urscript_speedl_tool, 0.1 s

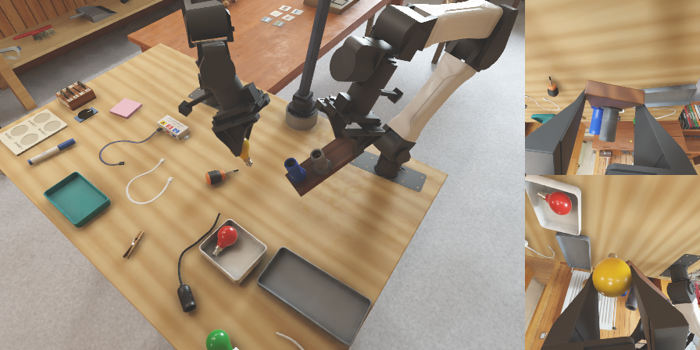R -65 502 502, 42 85 -31, 29 20 94, 44. L 173 516 517, -36 92 -19, 46 0 -89, 63. Camera 696, -2 77 64, 100 3 0

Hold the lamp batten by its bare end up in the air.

speedl(in_tool([-0.043, 0.009, -0.059, 0.06, 0.18, -1.12]), a=5) # right
rq_move(120) # right
speedl(in_tool([-0.110, 0.113, 0.054, -0.09, -0.18, 0.64]), a=5) # left
rq_move(73) # left
